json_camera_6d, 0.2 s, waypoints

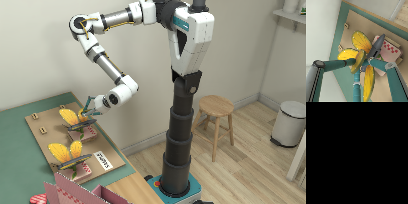R -329 51 1452, -65 26 71, 23 96 -14, 0, tips 0 -8 199, 4 3 199, -5 3 198. Base. Camera 1027, 4 -83 -55
{"arm": {"position": [-0.329, 0.051, 1.452], "rotation": [0.725, -0.074, 0.685, 0.234, 0.962, -0.143], "gripper": 0.000, "thumb": [0.000, -0.008, 0.199], "index": [0.004, 0.003, 0.199], "middle": [-0.005, 0.003, 0.198]}, "base": [0.000, 0.000, 0.000]}

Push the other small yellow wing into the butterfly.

{"arm": {"position": [-0.313, 0.081, 1.448], "rotation": [0.652, -0.187, 0.735, 0.323, 0.945, -0.046], "gripper": 0.021, "thumb": [0.000, 0.012, 0.191], "index": [-0.011, -0.016, 0.189], "middle": [0.012, -0.013, 0.189]}, "base": [0.000, 0.000, 0.000]}
